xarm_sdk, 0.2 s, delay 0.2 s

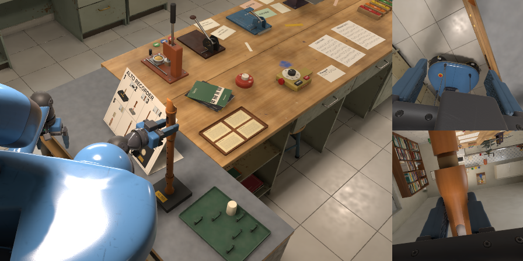R 531 -398 412, 58 -80 -15, 81 58 0, 32. L 636 54 219, 0 0 -100, 0 -100 0, 94. Base. Camera -480 -320 1409, 70 -12 -71, -10 -99 6
right.set_servo_cartesian([531.0, -398.1, 411.5, 179.3, 81.4, 125.0])
right.set_gripper_position(290)
left.set_servo_cartesian([635.6, 54.3, 219.1, -180.0, 0.0, 0.0])
left.set_gripper_position(850)
base.move(0.0, 0.0, 0.0)

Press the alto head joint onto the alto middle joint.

right.set_servo_cartesian([530.6, -397.0, 392.4, 179.4, 81.3, 125.2])
right.set_gripper_position(3)
left.set_servo_cartesian([635.7, 54.4, 219.1, -180.0, 0.0, 0.0])
base.move(0.1, 0.1, 0.0)
